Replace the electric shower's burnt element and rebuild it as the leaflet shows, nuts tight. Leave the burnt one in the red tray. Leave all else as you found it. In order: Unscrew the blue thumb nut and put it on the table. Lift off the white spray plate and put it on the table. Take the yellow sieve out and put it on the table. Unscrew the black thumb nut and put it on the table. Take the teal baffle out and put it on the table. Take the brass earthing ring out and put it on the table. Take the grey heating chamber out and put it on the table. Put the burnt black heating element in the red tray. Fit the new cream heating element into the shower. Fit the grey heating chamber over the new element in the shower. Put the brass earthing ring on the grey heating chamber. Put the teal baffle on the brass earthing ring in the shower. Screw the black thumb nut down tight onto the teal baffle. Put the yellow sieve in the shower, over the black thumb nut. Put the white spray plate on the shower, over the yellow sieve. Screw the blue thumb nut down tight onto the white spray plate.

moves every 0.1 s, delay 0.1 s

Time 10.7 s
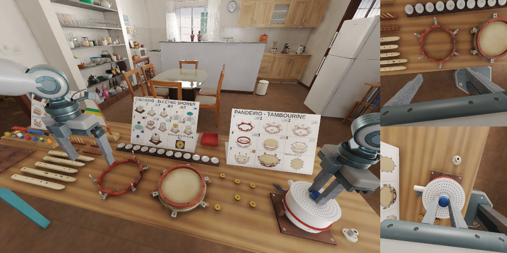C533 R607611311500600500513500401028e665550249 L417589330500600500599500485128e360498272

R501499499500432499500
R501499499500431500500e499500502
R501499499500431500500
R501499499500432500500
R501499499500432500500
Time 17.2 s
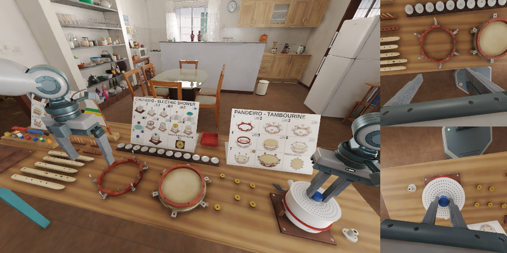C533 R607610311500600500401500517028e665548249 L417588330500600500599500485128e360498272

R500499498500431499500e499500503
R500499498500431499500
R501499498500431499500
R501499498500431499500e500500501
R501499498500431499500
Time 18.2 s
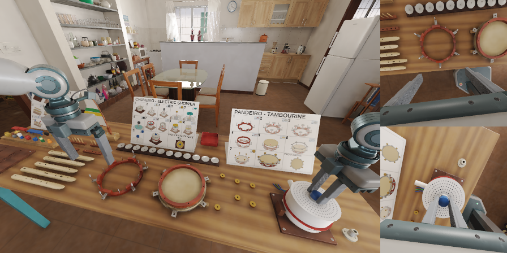C533 R607610311500600500531500405028e665549249 L417589330500600500599500485128e360498272

R502499499501431500500
R501499499500431500500
R501499499500431500500e500501501
R501499499500431500500
R501499500501431500500
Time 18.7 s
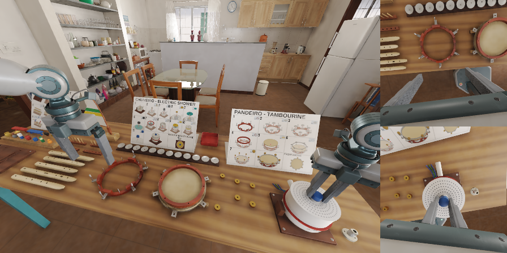C533 R607610311500600500597500478028e665550250 L417589330500600500599500485128e360498272

R501499500501431500500e499500501
R501499500500431500500
R501499500500444500500
R500499500500465500500
hold
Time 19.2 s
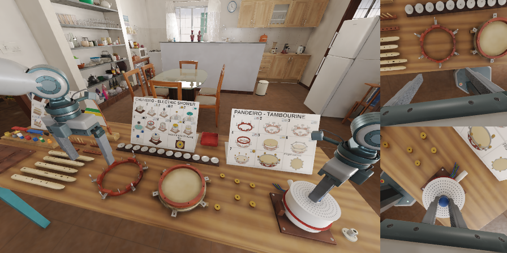C533 R607610311500600500584500554028e665551250 L417588330500600500599500485128e360498272

hold
hold
hold
R500499499500501500510
R500499500500501500509
hold
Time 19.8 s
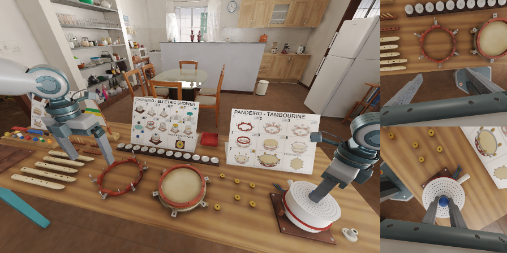C533 R607610311501600500583500556037e665551250 L417588330500600500599500485128e360498272

hold
R500499498500504500500
R500499498501523500500
R500499499501544500500e500499500
R500499499500560501500
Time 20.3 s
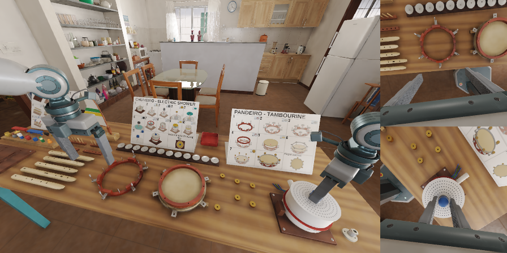C533 R607610311501600500593499536037e665551250 L417588330500600500599500485128e360498272

R499499499500566501500
R499500499500569500500e500497501
R500500499500569500500
R500499499500569500500
R500499499500569500500
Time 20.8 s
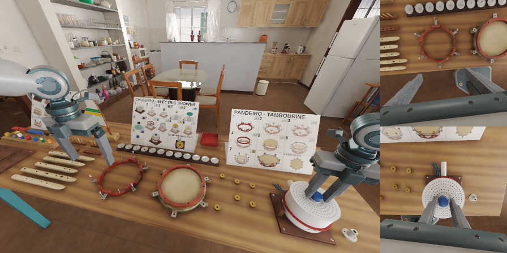C533 R607611311500600500580500440037e665550249 L417589330500600500599500485128e360498272

R500499499500569500500e500496500
R500499499500569500500
R499499499501569500500
R499499499501569500500
R499499499501569500500
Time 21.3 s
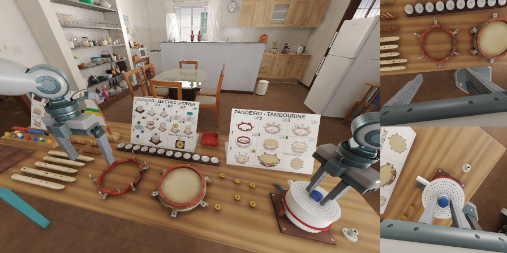C533 R607610311501600500500500400037e665549249 L417588330500600500599500485128e360498272

R500499499500569500500e500499501
R500499499500568500500
R500499499500568500500
R500499499501569500500e499497501
R500499499501569500500
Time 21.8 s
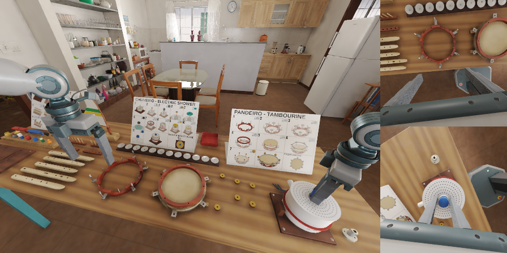C533 R607610311501600500410500457037e665549249 L417589330500600500599500485128e360498272

R500499499501569500500
R500500499500569500500e499498502
R500500499500569500500
R500499499500569500500
R499499499500569500500e500498501
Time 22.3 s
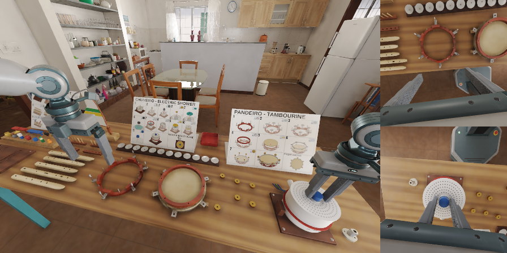C533 R607610311500600500412500547037e665548249 L417588330500600500599500485128e360498272

R500499499500569500500
R500499499500569500500
R500499499500569500500e500497500
R500499499500568500500
R499499499500565500500
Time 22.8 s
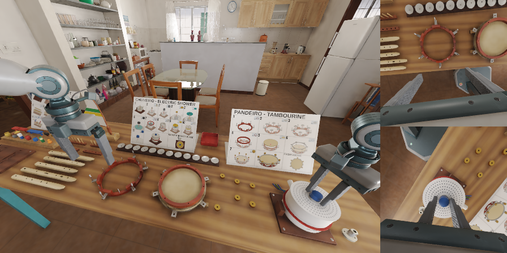C533 R607610311500600500495500600037e665547249 L417589330500600500599500485128e360498272

R499499499501546500500
hold
R500499499500508500500
R500499500500502500462
hold
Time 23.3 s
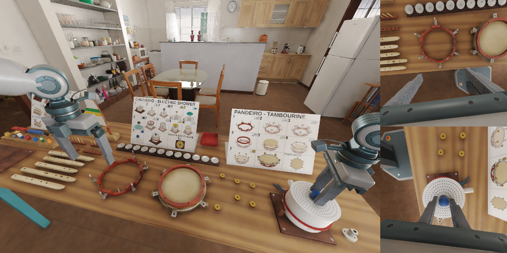C533 R607610311500600500544500590035e665547249 L417588330500600500599500485128e360498272

hold
hold
R500499499500496500500
R500499499500477500500
R500499499500455500500e499500502
R499499499500440500500
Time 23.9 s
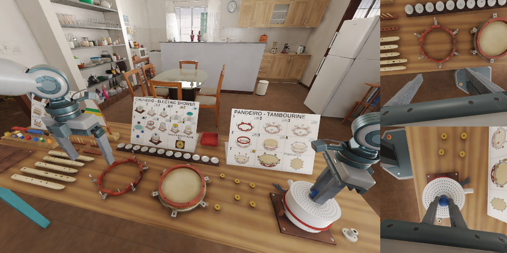C533 R607610311500600500530500595029e665547249 L417588330500600500599500485128e360498272

R499499499500434500500
R499499499500432500500e500500501
R499499499500431500500
R499499498500431500500
R500499498500431500500
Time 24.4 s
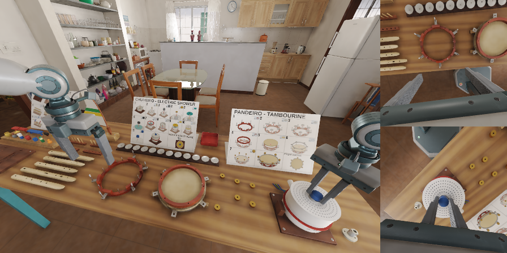C533 R607610311500600500430500571029e665548249 L417588330500600500599500485128e359498272

R500499498500431500500e499500502
R500499498500431500500
R500499498500431500500
R500499498500431500500
R500499498500431500500e500501501
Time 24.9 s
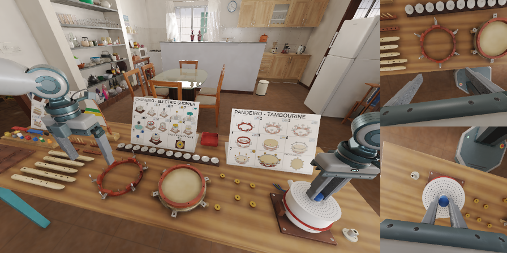C533 R607610311500600500401500487029e665549249 L417588330500600500599500485128e360498272

R501499498500431500500
R501499498500431500500
R501499498500431500500e500499500
R501499498500431500500
R501499498500431500500
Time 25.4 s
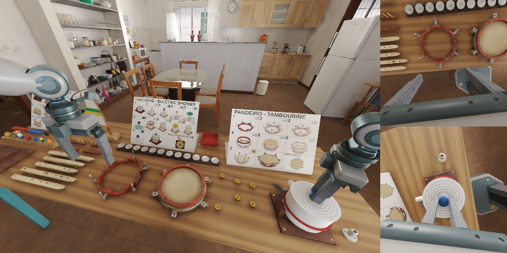C533 R607610311500600500461500408029e665549249 L417589330500600500599500485128e360498272

R501499498500431500500
R502499499500431500500
R502499499500431500500e499501502
R502499499500431500500
R501499499500431500500
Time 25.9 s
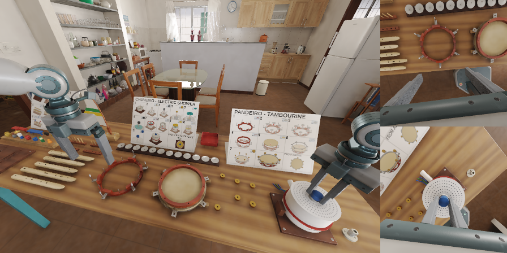C533 R607610311500600500559500419029e665550250 L417588330500600500599500485128e360498272

R501499499500431500500
R501499499501432500500e499501501
R501499500501432500500
R501499500501431500500
R501499500500435500500e500500501
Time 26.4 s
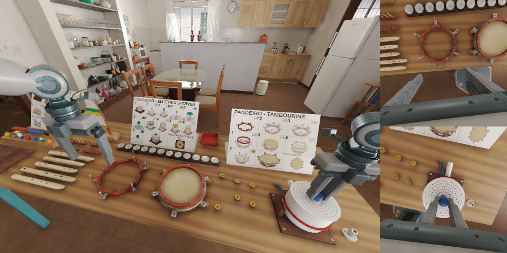C533 R607610311500600500598500518029e665551250 L417588330500600500599500485128e360498272

R500499500500454500500
R500499500500476500500
hold
hold
hold
